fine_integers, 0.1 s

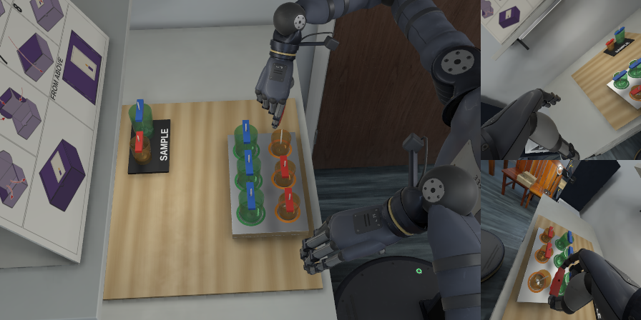R 426 -315 153, 0 -1 -100, 39 92 -1, 37, tips 15 12 124, 15 83 125, 7 45 62, -10 43 56, -22 42 51. L 395 143 343, 0 0 -100, -100 9 0, 96, tips 15 12 123, 21 -106 124, 4 -106 125, -13 -107 122, -28 -104 102. Camera 595 517 1140, -5 -58 -81, -100 10 0
42601,-31531,15273,6170,30760,-118,3657,1504,1222,12419,1483,8273,12516,669,4485,6244,-1045,4258,5616,-2190,4173,5107,39467,14320,34326,21216,-23122,-8,9600,1504,1198,12309,2111,-10566,12424,396,-10619,12530,-1255,-10691,12154,-2815,-10437,10222

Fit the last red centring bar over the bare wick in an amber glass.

42356,-30452,14757,3729,31131,-112,2114,1577,2037,12342,1593,7503,12468,670,4494,6246,-1020,4250,5614,-2149,4170,5101,39487,14322,34402,21209,-23125,-4,9600,1501,1197,12309,2112,-10566,12424,395,-10619,12530,-1257,-10691,12154,-2817,-10437,10222
